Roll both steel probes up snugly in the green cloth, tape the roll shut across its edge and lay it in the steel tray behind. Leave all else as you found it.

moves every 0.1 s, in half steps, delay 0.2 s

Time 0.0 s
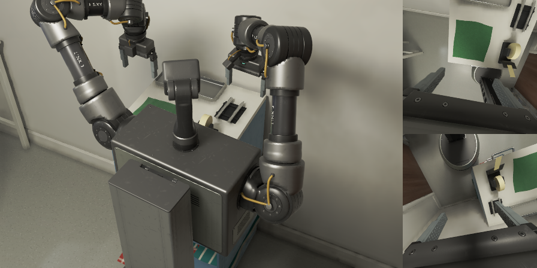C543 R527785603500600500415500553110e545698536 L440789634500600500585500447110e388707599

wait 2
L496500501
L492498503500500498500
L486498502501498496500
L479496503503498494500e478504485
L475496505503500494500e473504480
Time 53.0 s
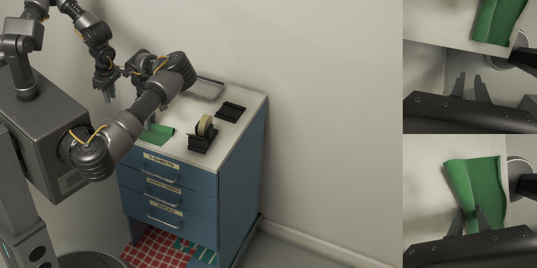C543 R442858639500600499451499413027e474761595 L404844663500600500451500413021e363743694

hold
hold
R500478502 L507500511
R501450504502500498500 L513502524
R508436515 L516502531
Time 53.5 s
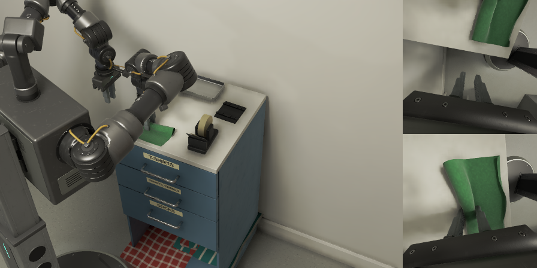C543 R442858639500600499451499413026e474761595 L404844663500600500450500413021e363743694

R516442529507500497500 L516500529
R531454553513500492500 L516500529
R542466573522500487500e486474502 L516502529
R552472592526500486500e483482506 L516502529
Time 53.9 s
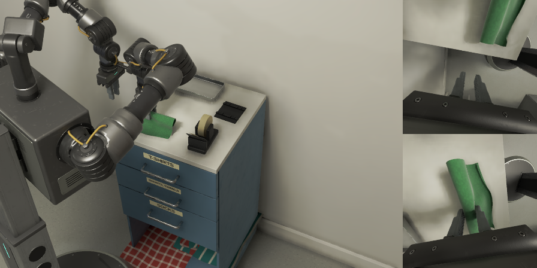C543 R445847644501600503451503413026e474754594 L408845669500600500451500413021e362744695

R555474599529500484500e482494510 L516502529
R555478597529500484500e482500512 L516502529
R552486590529500484500 L516500529
R537508568526500486500 L516500529
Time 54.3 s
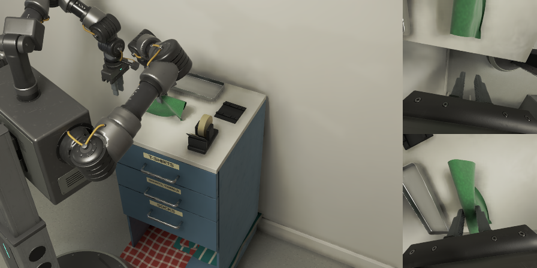C543 R456841663512597521453525415026e470751595 L411845676500600500451499413021e362745695

R521530539522500489500 L516502529
R500544500508500497500 L516502529
R484546467493500505500 L516500527
R473542450482500510500 L516500527
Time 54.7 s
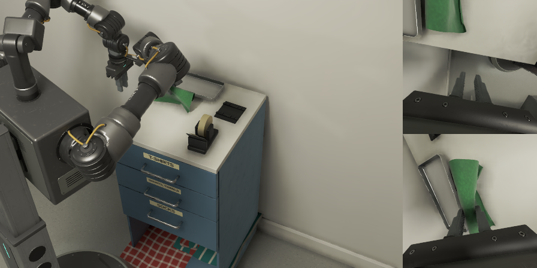C543 R462844675521591536456542421026e468755598 L415846682500600500451499413021e363746695

R469534447476500513500 L515502524e511498495
R471530449471500516500 L508502515
R474526454469500518500 L503500507
R478524458467500520500
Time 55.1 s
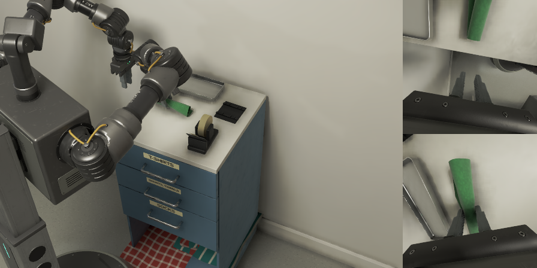C543 R457853665513596524453527416026e470759598 L418846687500600500450499413021e364746695

R479520465467500518500 L500498500
R487512480480500511500
hold
hold
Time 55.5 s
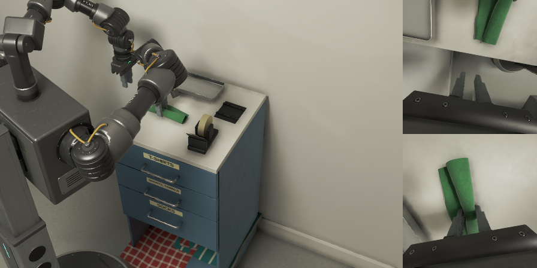C543 R453857657500600501451501413026e466763601 L418846688500600500451500413021e365746695

R500500498
L500500500
R500500500500500500508
hold
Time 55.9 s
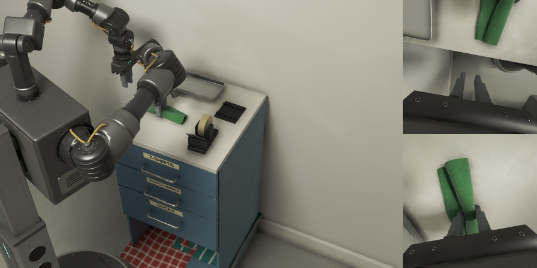C543 R452858657499600500451500413026e466764601 L418846687500600500451500413021e365746695

hold
hold
hold
R502482500
R504452503
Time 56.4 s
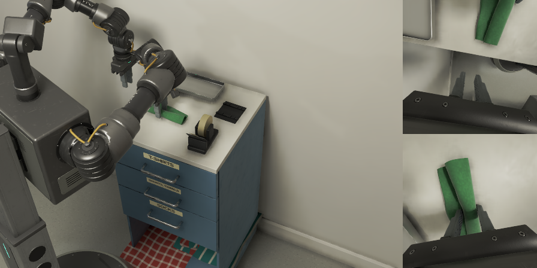C543 R452858657499600500451500413034e466764601 L418846688500600500451500413021e365746695

R526444504e499458494 L520502489
R558464502 L552506473
R587488502 L576508460
R596500504500500500500 L585510457
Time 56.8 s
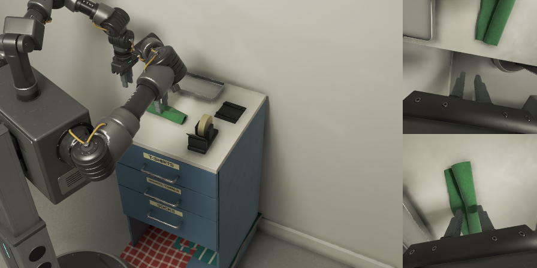C543 R454850658500600500451500413034e466759600 L419846687500600500451500413021e366746694

R576502503 L583510457
R538500501 L576508460
L555504469
R500500500 L527502484e527500478
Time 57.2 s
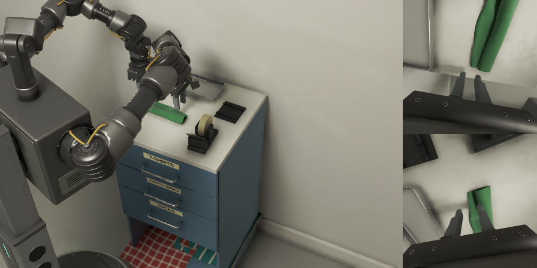C543 R472849658499600500451500413034e469759598 L436848679499600500451499413021e381750686

L509502495
hold
L500500502
hold
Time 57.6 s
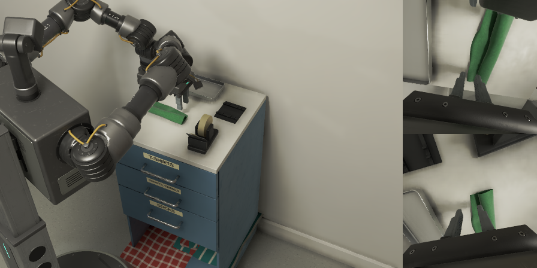C543 R473849658500600500451500413034e469759598 L444849674500600500451500413021e389751681

hold
hold
R497518495500500500488 L500518500
R495536491 L498538500
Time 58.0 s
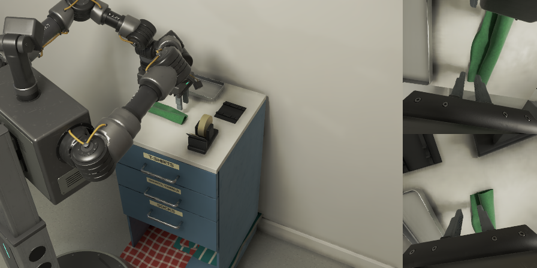C543 R473849658500600500451500413034e469759598 L444849674500600500451500413021e389751681

R495548489 L498548498
R497544492 L500544498
R495528495 L500528498
R496508497
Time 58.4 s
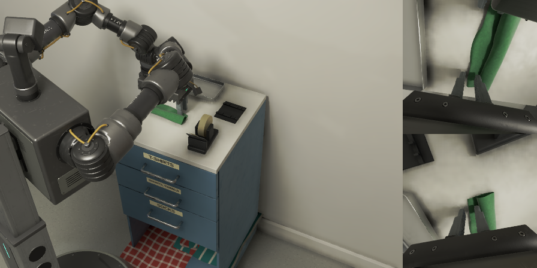C543 R472857656500600500451500413022e470763598 L444856674500600500451500413021e390756682

hold
hold
hold
R500506500500500500497 L500504500500500500497
R500506500500500500496 L500504500500500500496
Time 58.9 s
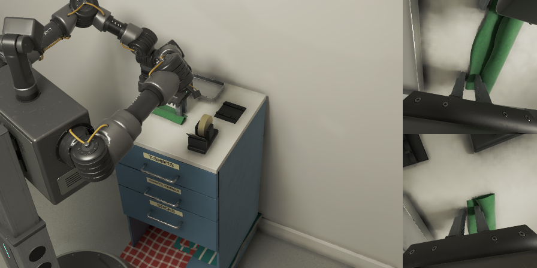C543 R472858656500600500451500413022e471765598 L443858674500600500451500413021e390758682

hold
R502506500500500500497 L500504502502500500497
hold
R502506502500500500497 L500504502500500500497
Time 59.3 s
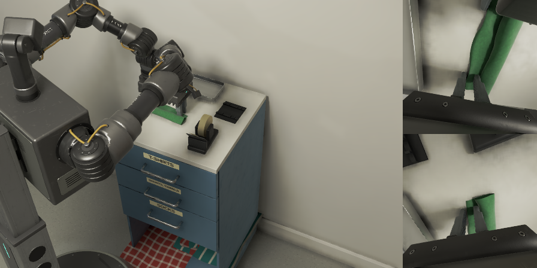C543 R472858656500600500451500413015e471765598 L443858674500600500451500413015e390758682

hold
R502506502500500500497 L500504500500500500497
hold
R500506500500500500497 L500504502500500500497
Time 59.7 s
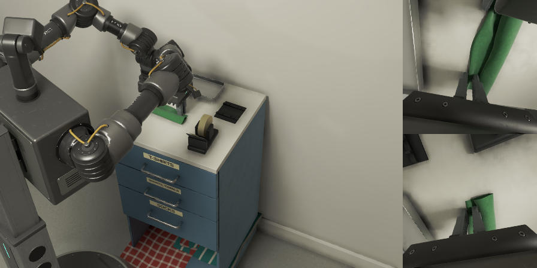C543 R472858656500600500451500413008e471765598 L443858674500600500451500413008e390758682

hold
hold
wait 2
R499490496 L499488496500500500509
R495474491 L493474489
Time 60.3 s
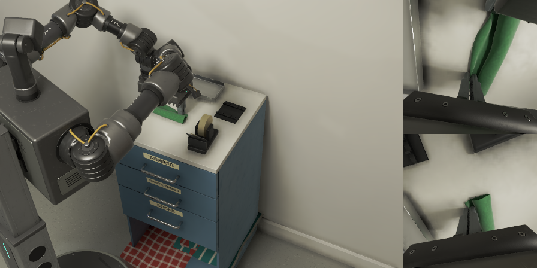C543 R472858656500600500451500413002e471765598 L443858674500600500451500413004e390758682

R490466482 L489468480500500500497
R486470474 L482472469
R482482469 L479482463
R482494467e521482481 L481492465500500502509
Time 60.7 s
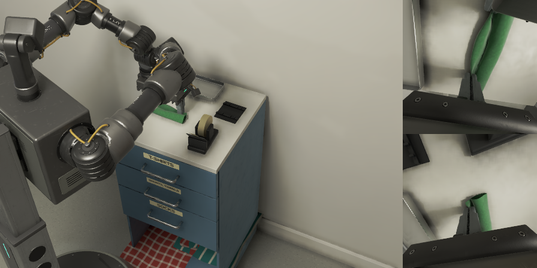C543 R471854654500600500451500413002e473761596 L442854672500600500451500413002e388755683

R484504469 L482502467
R484508469 L482506469e500496498
R484508469 L482508469
R486506474 L486506472
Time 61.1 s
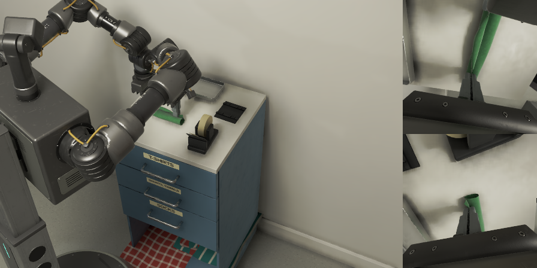C543 R467852648500600500451500413002e478757592 L439852666500600500451500413001e387753683

R490504484 L490506482
hold
hold
L500500500
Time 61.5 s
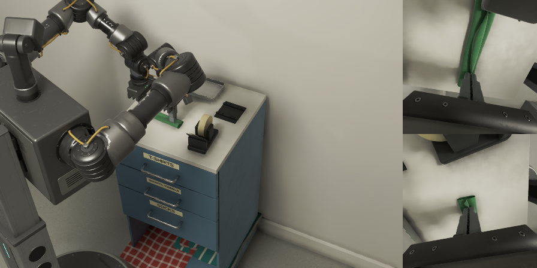C543 R464854643500600500451500413002e481758589 L435853659500600500451500413002e387753683

R500500498
R500500498500500500518 L498498498500500500518
L500500500
hold
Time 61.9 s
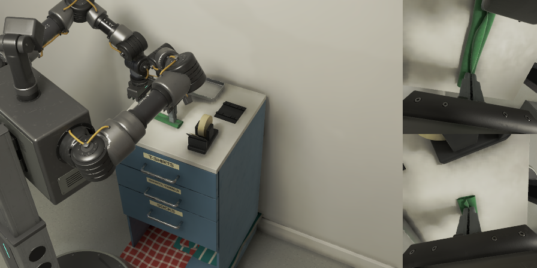C543 R464854643500600500451500413002e481758589 L435854659500600500451500413002e387753683

hold
R498498500 L500498500
R499476496 L500482500500500498500
R501442492502500500500 L500460500
